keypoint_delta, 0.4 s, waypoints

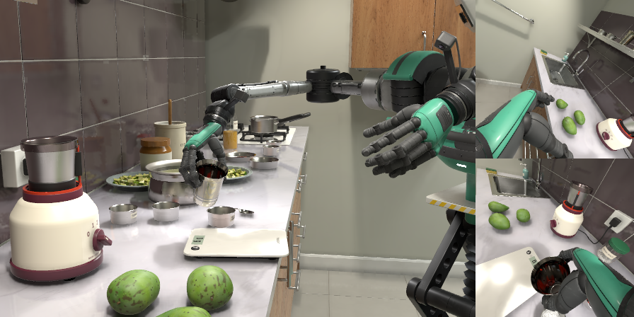R -68 284 1230, 22 94 -24, -85 6 -52, 56, tips 15 11 124, 24 81 125, 6 83 125, -10 43 56, -22 42 51. L 217 141 872, -86 44 26, 21 -15 97, 96, tips 15 12 123, 21 -106 124, 4 -106 125, -13 -107 122, -28 -104 102. Camera 1318, 0 19 98, 100 0 0

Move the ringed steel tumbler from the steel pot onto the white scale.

R533525491496477424516466447t503526496i499486498m500486497r500500500l501499501 L500500500
